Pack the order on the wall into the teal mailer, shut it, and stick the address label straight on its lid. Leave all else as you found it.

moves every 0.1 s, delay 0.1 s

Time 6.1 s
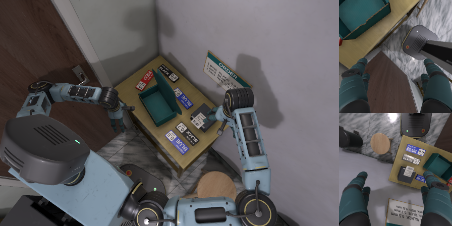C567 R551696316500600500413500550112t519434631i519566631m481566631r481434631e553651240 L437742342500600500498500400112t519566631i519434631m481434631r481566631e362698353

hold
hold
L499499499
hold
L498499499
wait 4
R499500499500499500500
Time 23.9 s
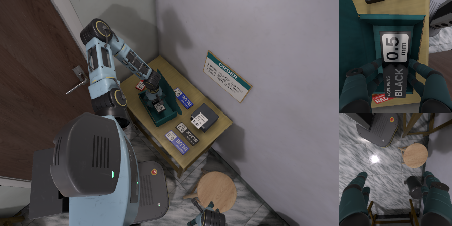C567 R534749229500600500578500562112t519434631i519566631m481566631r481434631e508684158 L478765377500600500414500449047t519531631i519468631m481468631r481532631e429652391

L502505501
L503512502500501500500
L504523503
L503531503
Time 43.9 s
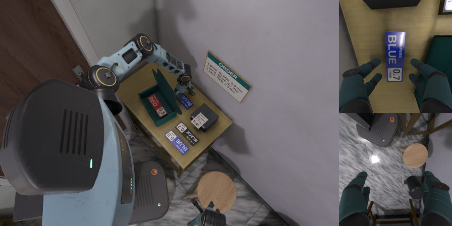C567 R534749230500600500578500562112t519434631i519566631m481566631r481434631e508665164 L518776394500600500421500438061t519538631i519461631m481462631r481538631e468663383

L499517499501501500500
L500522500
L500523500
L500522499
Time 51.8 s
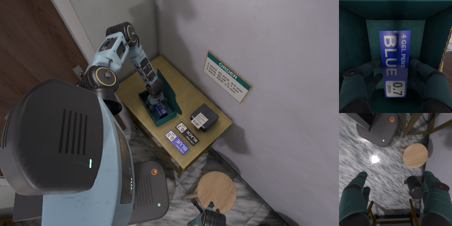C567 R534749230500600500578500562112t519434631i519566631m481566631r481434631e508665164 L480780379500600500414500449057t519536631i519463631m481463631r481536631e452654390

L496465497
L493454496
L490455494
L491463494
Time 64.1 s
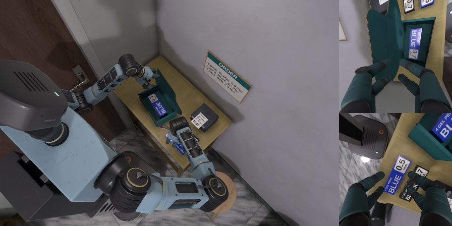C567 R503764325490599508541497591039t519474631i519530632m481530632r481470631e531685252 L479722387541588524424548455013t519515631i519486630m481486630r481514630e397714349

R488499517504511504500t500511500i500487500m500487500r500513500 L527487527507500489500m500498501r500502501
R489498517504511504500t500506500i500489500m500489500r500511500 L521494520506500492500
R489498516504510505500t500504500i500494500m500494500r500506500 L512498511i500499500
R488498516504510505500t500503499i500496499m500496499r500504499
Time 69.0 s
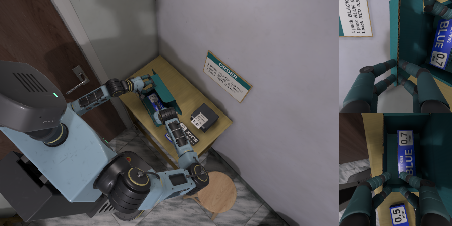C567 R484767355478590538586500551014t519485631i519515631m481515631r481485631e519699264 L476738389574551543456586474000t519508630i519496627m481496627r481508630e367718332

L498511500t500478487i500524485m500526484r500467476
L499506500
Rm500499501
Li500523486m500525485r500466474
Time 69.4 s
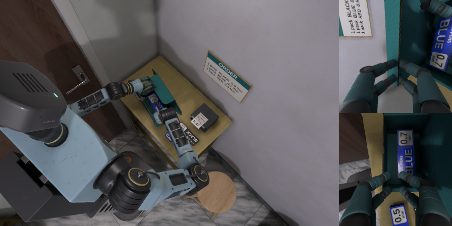C567 R484767355478590538586500551014t519485631i519515631m481515631r481485631e519699264 L476740388575549544458587475000t519508630i519496627m481496627r481508631e366718331

hold
L500501501498500502500t500488494i500512494m500513493r500481489
R500501499 L501498501497500504500t500501500i500501500m500501500r500501500
L502493501496500506500t500502500i500498500m500498500r500502500
R500500500 L502489501495500508500t500503500i500496501m500496501r500503500
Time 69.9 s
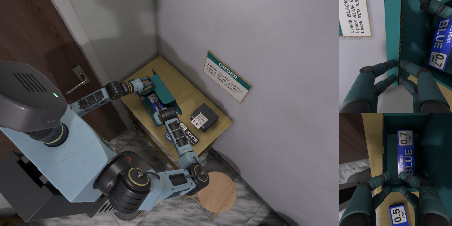C567 R484767355478590538586500551014t519485631i519515631m481514631r481485631e519699264 L476739389574552543455585473000t519511631i519496627m481495627r481511631e367718332

R499495499 L499483499494500510500i500496500m500496500
R499486498m500501500 L494477495493500512500
R503474492500500500500 L488471493491500514500
R511462482499500499500 L482465493489500516500
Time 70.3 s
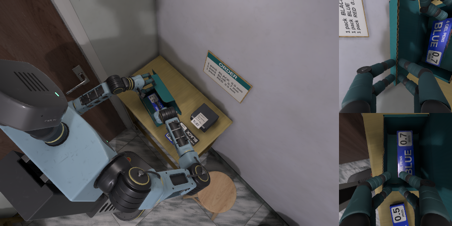C567 R484764355478590538586500550014t519485631i519515631m481514632r481485631e520698263 L475733388566564539445577467005t519512631i519491627m481491627r481512631e371719336

R522457474497500498500e523475478 L479463504487501517500
R534456472494500496500 L479466522486502518500t500501500i500501501m500500501r500502500
R544459476491500495500 L482474540484503518500t500502500i500498502m500497502
R551461483490500494500 L487486554483503518500i500496503m500496503r500502500
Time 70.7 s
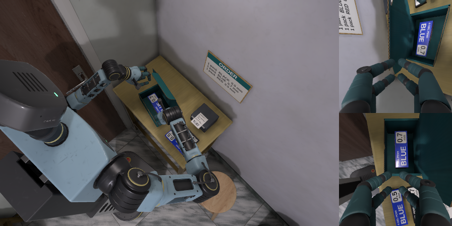C567 R494750346481592533586499550014t519485631i519515631m481515631r481485631e528689256 L468723392552581527431559458006t519513631i519491628m481491628r481513631e380716348

R554469492489500494500 L492499559482503518500i500495503m500495502r500502500
R554482500489500494500 L498512557482503517500t500501500i500495502m500496502
R548496506490500495500 L503524550482502517500
R535506509492500496500 L507535544483502517500i500498501
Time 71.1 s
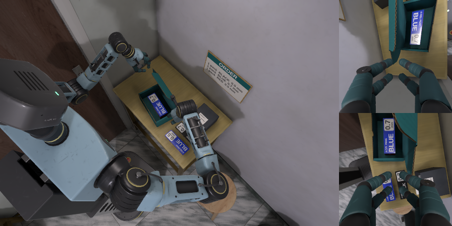C567 R512743345487597522586500550014t519485631i519515631m481515631r481485631e532683257 L467726411535593507420534451012t519515631i519486630m481486631r481515631e393707365

R521508508495500497500 L509541537484502516500
L510542533485502516500
R503502501 L509539528487502514500
L507532522490502511500
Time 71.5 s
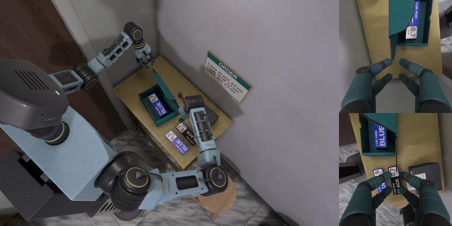C567 R517745347489598518586500550014t519485631i519515631m481515631r481485631e531683261 L470739423517598488414509449014t519515631i519485631m481485631r481515631e407693375

L504523514493501508500
L501513507
L499506502
L498502499501500501500
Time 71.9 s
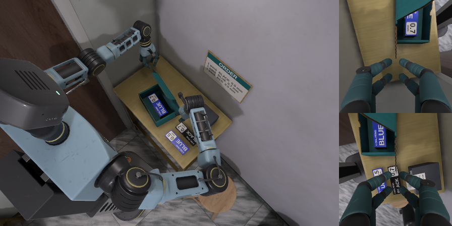C567 R518745347490598518586500550014t519485631i519515631m481515631r481485631e531683261 L472745427510598481413499450014t519515631i519485631m481485631r481515631e417678379

hold
hold
hold
hold
hold
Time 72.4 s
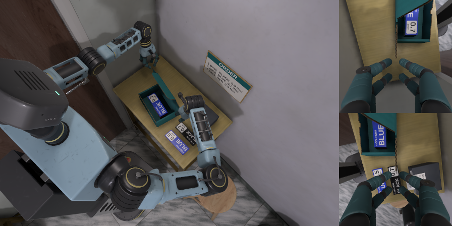C567 R517745347490598518586500550014t519485631i519515631m481515631r481485631e531683261 L472746427509598482413499450014t519515631i519485631m481485631r481515631e417678379

hold
L496498497
hold
hold
hold
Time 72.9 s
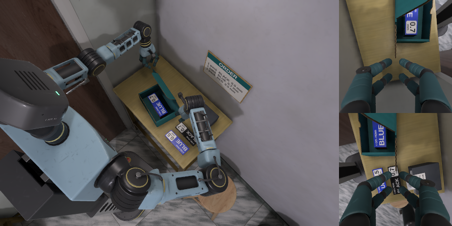C567 R517745347490598518586500550014t519485631i519515631m481515631r481485631e531683261 L471746427509598482414499450014t519515631i519485631m481485631r481515631e416680379

hold
R498502503 L501500495
R496504507 L503502492500500499500
R494508510 L504507489
R494510510 L504510488
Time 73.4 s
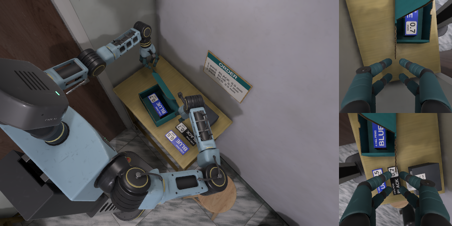C567 R517746348490598518586500550014t519485631i519515631m481515631r481485631e530684263 L472746425510598482414499450014t519515631i519485631m481485631r481515631e416681378

R494510508 L503510489
R495508506t500505500i500495500m500494500r500505500 L502507492t500496500i500505500m500504500r500495500
L501504494
R498502501t500506500i500495500m500494500r500505500 L500502495t500496500i500505500m500505500r500495500
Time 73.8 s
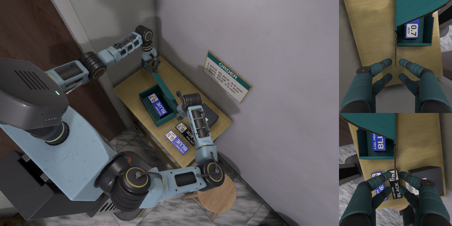C567 R515749351490598518586500550010t519487631i519513631m481513631r481486631e529686266 L473749423510598482414500450010t519513631i519487631m481487631r481513631e416683377

Rt500506500i500495500m500494500r500505500 Lt500496500i500505500m500505500r500495500
R499500500t500506500i500495500m500494500r500505500 Lt500496500i500505500m500504500r500495500
Ri500495500r500505500 Lt500496500i500505500m500505500r500495500
R499500500500501500500t500502499i500498499m500498499r500501499 L498499498i500501500m500504500r500496500
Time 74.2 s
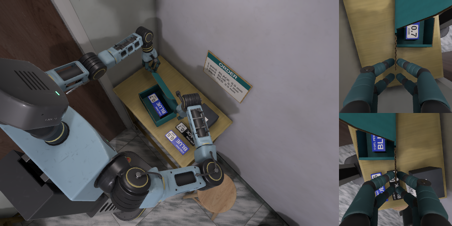C567 R515750352490598518586500550000t519493632i519509632m481506632r481492631e529686266 L474750422510598482414500450001t519509631i519492632m481492631r481508631e416683377

R497500499500504500500t500507496i500489494m500490494r500510495 L497499497501496500500t500495497i500510495m500508496r500491495
R495500498500508500500t500514493i500480489m500481489r500519490 L495499496501492500500t500489494i500519489m500517490r500483490
R492499496500513500500t500517491i500474485m500476485r500524486 L492499494500486500500t500485491i500526484m500523485r500476485
R489499495500518500500 L489499492500482499500i500524485
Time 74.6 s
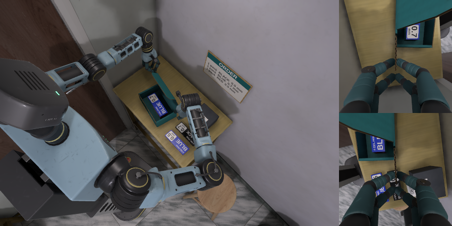C567 R515750351490598518589500546000t518494631i519508631m481504630r481493630e529686265 L473750422511598483416500445000t519507630i519493631m481494630r481505630e413688375

R487499494500521500500t500516491e499503497 L488499490500479499500
R486500494500522500500e499503498 L488499489500478500500t500486493i500524486
R486499496500522500500 L489499488500477500500
R486500497500522500500 L490500488499477500500
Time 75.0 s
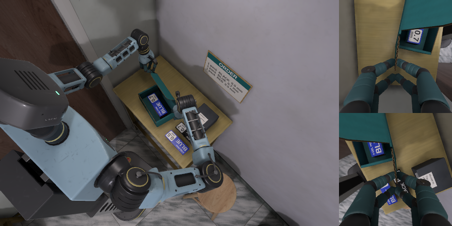C567 R511750350495598520597500524000t518495631i519508631m481504630r481494630e528688264 L470750419515598486431501427000t518507630i519494631m481495630r481505630e407697371

R486500498500522500500 L492500487499477500500
R485500499500523500500 L493500486499478500500
R485499500500523500500 L494500485500478500500
R485499501500522500500 L494500485500478500500
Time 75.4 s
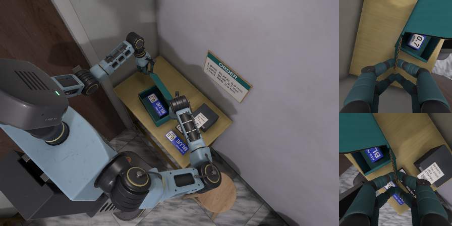C567 R507750349500598520600500498000t518495630i519508631m481504630r481494630e527690264 L467750416519598490452500412000t518507630i519494631m481495630r481505630e402704366

R485499502500522500500 L495500485500478500500
R485499503500522500500 L496500485499478500500
R485499504500522500500 L498500485499477500500
R485500504500522500500 L499500485500477500500
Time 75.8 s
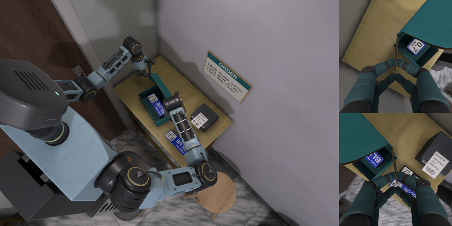C567 R503750350505598520596500473000t518495630i519508631m481504630r481494630e523693267 L465750412521598495476500403000t518507630i519494631m481495630r481505630e400708360

R486500505500522500500 L499500485500477500500
R486500505502521499500 L500500484500479499500
R487501506508516497500e492507504 L500501484498484492500
R487503506515511494500 L501503484497490485500
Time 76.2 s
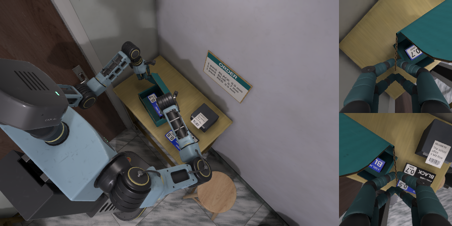C567 R499750352510598519587500450000t518495630i519508631m481504630r481494630e520697270 L465750407522598501502500400000t518507630i519494631m481495630r481505630e399712353

R486504507521506492500 L501505483497494478500
R484506507523504492500e485520479 L500506483497496476500
R483508506524504492500e476527474 L499508483497496475500
R483510504524504492500e469531470 L497510483497497475500
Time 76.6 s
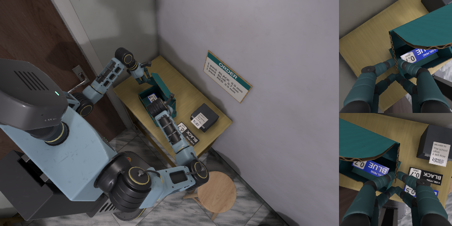C567 R494751354521590538582505443000t519495631i519508631m481504630r481494630e516702264 L465751402543590500510495401000t519507630i519494631m481495630r481505630e393716343

R483513500522503492500e467528470 L494513484497497477500
R483515497519502492500e467524471 L491515485498497479500
R483517494515501494500e468520474 L488517487498498484500
R483519492511501495500e469517477 L487518488499499488500
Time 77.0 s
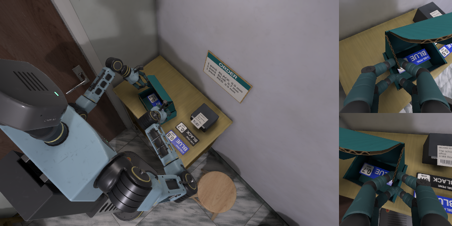C567 R489755355530577556580512441000t519494631i519508631m481504630r481494630e505710254 L464755398564577499512489401000t519508631i519494631m481495630r481505630e387719332

R485520491e471514480 L487520490
R487521491e472512483 L488521491500500496500
R490520490e474510484 L489520494
R492519490e477508485 L489519496500501499500
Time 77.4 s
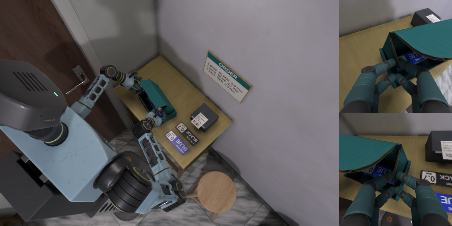C567 R485761353533571562580513441000t519494631i519507630m481504630r481494630e496715248 L459761395570571500513487402000t519509631i519494630m481495630r481505630e383719328

R495515491e481505487 L492515498
R497511493e486503490 L494511499
L497506500t500483491i500522488
R499504497
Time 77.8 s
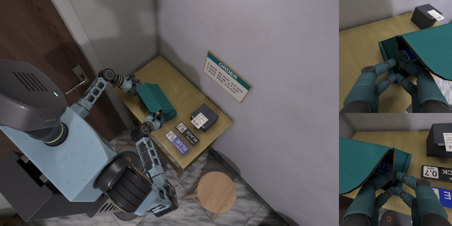C567 R483765350533571562580513442000t519493631i519507630m481504630r481494630e491716245 L457766395571570499512487402000t519509631i519495630m481495630r481505630e382719328

hold
L500501499
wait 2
Rt500509496i500488494m500488494r500512494
Rt500499500i500499500m500501500r500501500e496501498
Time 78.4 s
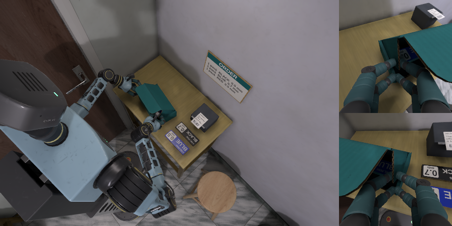C567 R483766350534571562580513442000t519493631i519507630m481504630r481494630e490716245 L456766395571571499512487402000t519509631i519495630m481495630r481505630e382719328

Rt500498500i500502500m500502500r500498500
Rt500496500i500504500m500504500r500496500
R500501499500500500500t500493499i500508500m500508500r500493500
R500501499t500493499i500509500
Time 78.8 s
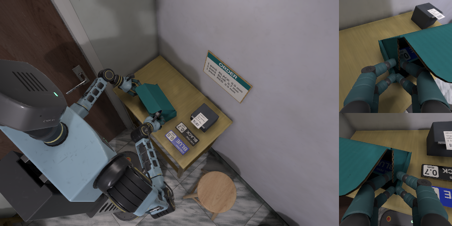C567 R483766350533571562580513442004t519490632i519510630m481508631r481491631e489716244 L456766395571571499512487402000t519509631i519495630m481495630r481505630e382719328

Rt500496499i500505500m500506500 Lt499483491i501521489
Rt500499500i500501501
Rr500499500
Rm500501500r500499500e494502497
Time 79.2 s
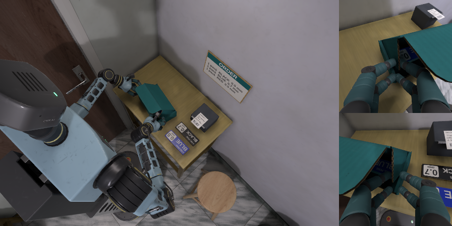C567 R483766350533571562580513442015t519485631i519516631m481514631r481486631e489716244 L456766395571570499512487402000t519509631i519495630m481495630r481505630e382719328

R500500498
Re488502495
R500501498
Re488502496
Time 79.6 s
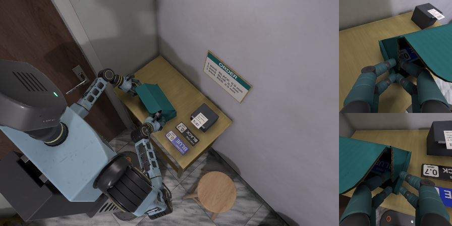C567 R483767350533571562580513442014t519485631i519515631m481515631r481485631e486717243 L456766395571570499512487402000t519509631i519495630m481495630r481505630e382719328

R499501498e488502496
R498501497e487502495
R493501493e484501491
R486501487e477500486
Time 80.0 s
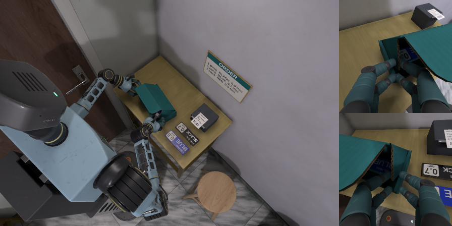C567 R483767349533571562580513442014t519485631i519515631m481515631r481485631e482717241 L456766395571570499512487402000t519509631i519495630m481495630r481505630e382719328

R480499481498497500500e475499481 Lt500482490i501520489
R479497477495493499500e483497479
R487494478491488498500
R501490482489484497500
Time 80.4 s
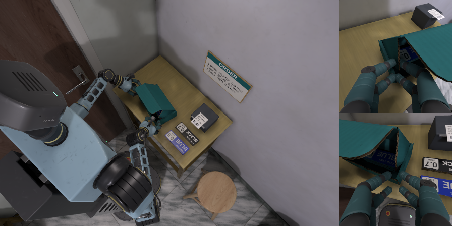C567 R476767343530574561584510446014t519485631i519515631m481515631r481485631e476717235 L456766395571570499512487402000t519508631i519495630m481495630r481505630e382719328

R516486488487482497500
R527483494486481497500
R534480499486481497500
R537479503486480497500
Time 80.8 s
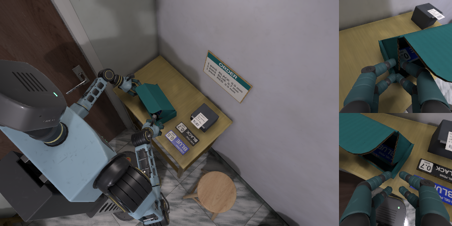C567 R483762340521582554593500464014t519485631i519515631m481515631r481485631e488715235 L456766395571570499512487402000t519508631i519495630m481495630r481505630e382719328

R537477508486480498500 L500501499
R536477512485480498500e542489530
R533477517485480497500e537489537 Li501520490
R530478522485480497500e532488543
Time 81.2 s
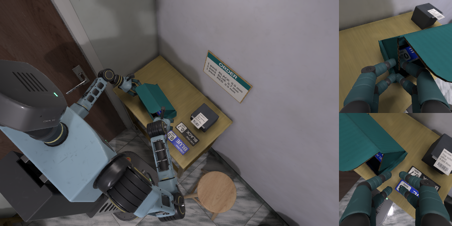C567 R495755343512589544599493487014t519485631i519515631m481515631r481485631e502711244 L456766395571570499512487402000t519508631i519495630m481495630r481505630e382719328

R525482528486480497500
R519485535486481497500
R513491541486481498500
R507495547486481497500
